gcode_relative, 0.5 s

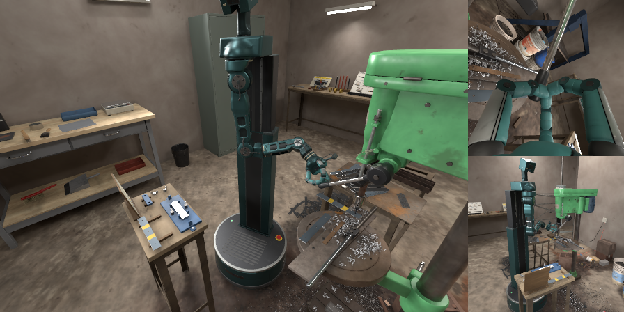R 163 419 958, 88 43 -20, 47 -74 48, 0, tips 0 -2 131, 9 5 133, -9 5 132. Base. Camera 981 446 1503, -77 -43 -47, -47 88 -4

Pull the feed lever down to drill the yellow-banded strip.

G91 G1 X0.8 Y1.6 Z-3.2 A0.0 B0.0 C0.0 S4.3
M100 (thumb) 0.0 -4.8 5.3
M100 (index) 7.6 4.4 10.8
M100 (middle) -8.7 5.1 10.7
